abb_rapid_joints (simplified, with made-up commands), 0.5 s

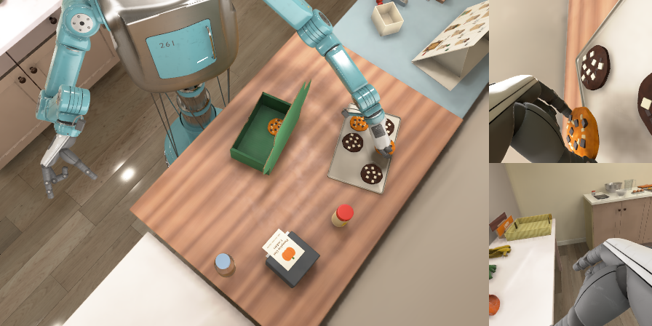R joints 23 40 0 137 3 -112 105, 451 -406 1256, 74 7 -67, 9 -100 0, 72, tips 15 -12 123, 15 105 124, 6 44 75. L joints 32 39 -18 55 27 -37 -21, 561 554 950, 11 49 -87, -98 18 -2, 43, tips 15 -6 125, 15 -84 126, 6 -44 69. Torso joints 475. Base. Camera 927 -79 2250, -35 11 -93, 35 93 -2
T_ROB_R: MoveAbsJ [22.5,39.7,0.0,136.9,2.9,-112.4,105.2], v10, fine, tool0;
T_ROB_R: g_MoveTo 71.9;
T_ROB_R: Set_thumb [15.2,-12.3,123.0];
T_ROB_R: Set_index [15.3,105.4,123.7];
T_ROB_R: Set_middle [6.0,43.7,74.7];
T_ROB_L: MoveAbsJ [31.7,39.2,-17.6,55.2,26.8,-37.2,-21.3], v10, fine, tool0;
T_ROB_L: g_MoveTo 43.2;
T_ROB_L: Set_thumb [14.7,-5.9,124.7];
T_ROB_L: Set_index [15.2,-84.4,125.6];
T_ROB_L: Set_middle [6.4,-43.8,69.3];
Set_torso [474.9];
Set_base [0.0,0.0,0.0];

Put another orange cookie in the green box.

T_ROB_R: g_MoveTo 71.7;
T_ROB_R: Set_thumb [15.0,-12.0,123.1];
T_ROB_R: Set_index [15.1,105.7,124.2];
T_ROB_R: Set_middle [6.0,43.1,74.1];
T_ROB_L: MoveAbsJ [31.5,39.5,-17.5,56.1,26.9,-37.8,-21.0], v10, fine, tool0;
T_ROB_L: g_MoveTo 28.2;
T_ROB_L: Set_thumb [14.4,-15.8,124.7];
T_ROB_L: Set_index [15.7,-74.4,125.4];
T_ROB_L: Set_middle [6.4,-44.8,63.1];
